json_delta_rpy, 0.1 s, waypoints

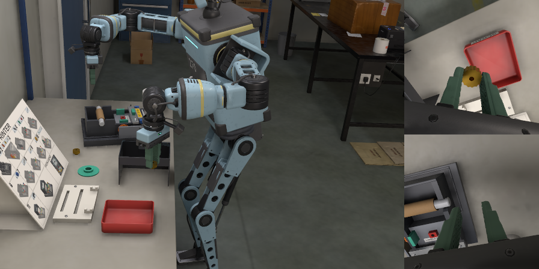R 506 -219 201, 0 0 -100, -5 -100 1, 30. L 411 551 201, 0 1 -100, 77 64 0, 25. Base. Camera 730 1852 959, -31 -84 -44, -95 31 7

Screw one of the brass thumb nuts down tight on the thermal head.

{"right": {"position": {"x": 0.3, "y": 0.3, "z": 0.7}, "rotation": {"roll": 0.2, "pitch": 0.1, "yaw": 0.5}}, "left": {"position": {"x": -2.4, "y": -79.6, "z": -0.8}, "rotation": {"roll": -0.8, "pitch": 0.3, "yaw": -9.4}, "grip": 0.00}, "base": {"forward": 0.0, "left": 0.1, "turn_left": 0.0}}
